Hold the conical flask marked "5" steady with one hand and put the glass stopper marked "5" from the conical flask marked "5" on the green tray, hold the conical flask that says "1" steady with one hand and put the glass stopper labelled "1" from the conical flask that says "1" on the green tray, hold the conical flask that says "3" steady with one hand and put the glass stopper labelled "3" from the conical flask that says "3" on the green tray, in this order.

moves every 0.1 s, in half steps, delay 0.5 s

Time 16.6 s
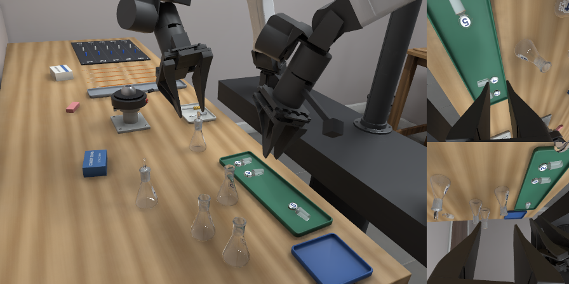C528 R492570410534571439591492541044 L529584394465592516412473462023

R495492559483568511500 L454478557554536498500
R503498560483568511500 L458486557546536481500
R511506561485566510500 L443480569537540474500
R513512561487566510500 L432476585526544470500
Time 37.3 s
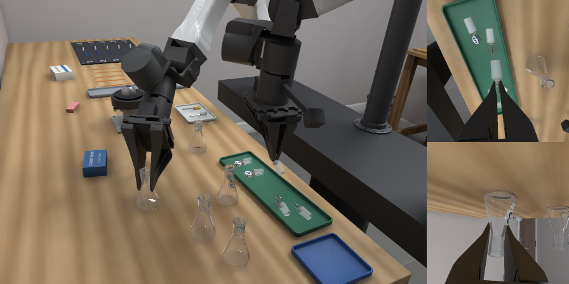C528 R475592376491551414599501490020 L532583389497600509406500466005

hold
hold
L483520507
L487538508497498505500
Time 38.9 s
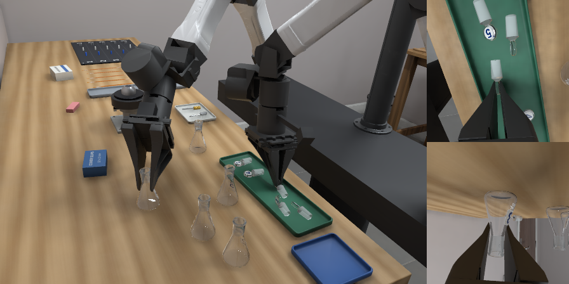C528 R475592376491551414599501490020 L536602397503599490406500467005

hold
R501506510 L514496496500500498500
R498462514510504497500 L527458494507502493500
R496424525515506494500 L537424491515504494500
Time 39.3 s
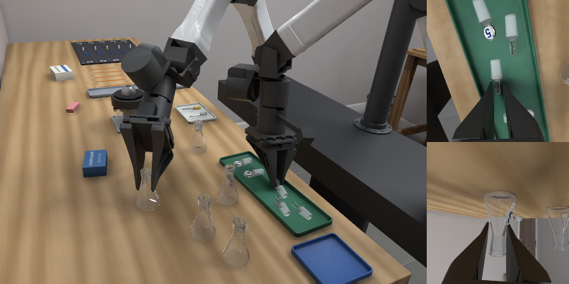C528 R475592376491551414599501490035 L536602397503599490406499467017

R494390539521510491500 L540394486524506499500
R487350548523510495500 L543376476535506503500
R482326559526508498500 L546378457541506504500
R482342571532502497500 L544388443543506504500
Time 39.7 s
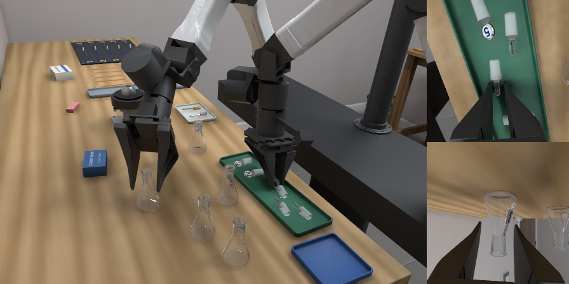C528 R475592376491551415599501490044 L536603397503599489406500467017

R488384583538494494500 L536390440545508505500
R499438589547490493500 L525394450544508510500
R513482587554490496500 L521402463542508512500
R516490581549494501500 L521416477538506511500
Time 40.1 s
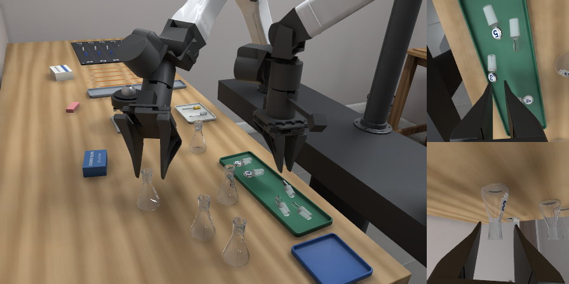C528 R475580380491560420599497487044 L539588395499600502405500468017

R506474570537498507500 L521432489532506510500
R497470561525502508500 L516448500524506509500
R493470546 L509462505517506506500
hold
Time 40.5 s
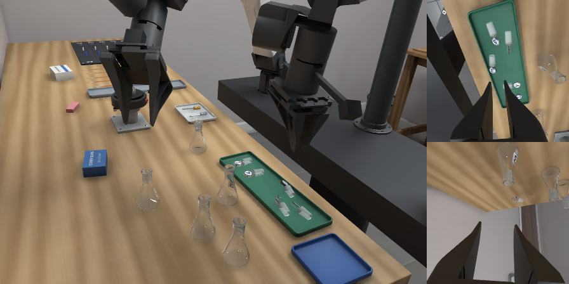C528 R471563386491566425599499488044 L541574386492598518406499466017

hold
R494468511
hold
hold
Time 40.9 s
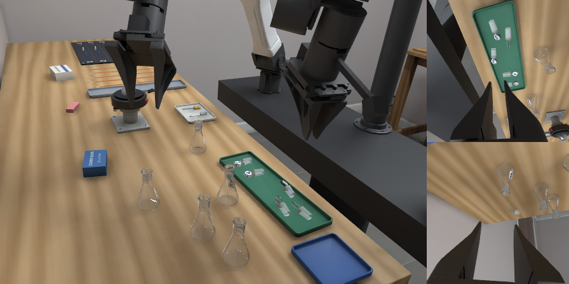C528 R472561394492577437599502489044 L543566382488594531406499467017

hold
hold
hold
hold
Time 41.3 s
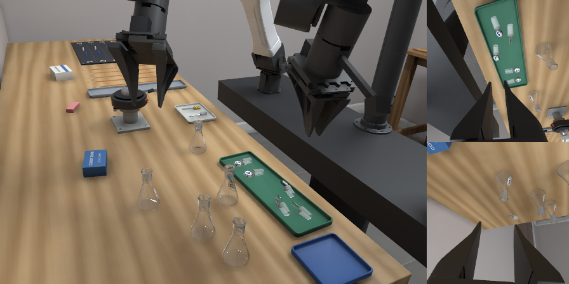C528 R473561396492579439599502489044 L544566383489594532405500468017

hold
hold
hold
hold
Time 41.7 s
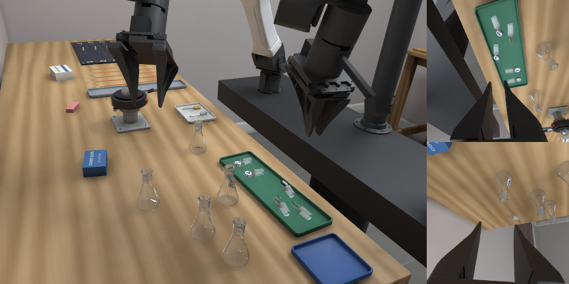C528 R473561396492579439599502489044 L544566383489594533405500468017

hold
hold
hold
hold
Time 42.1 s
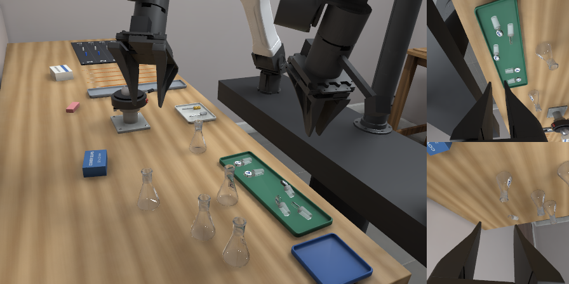C528 R473561396492579439599502489044 L544566383489594533405500468017

done
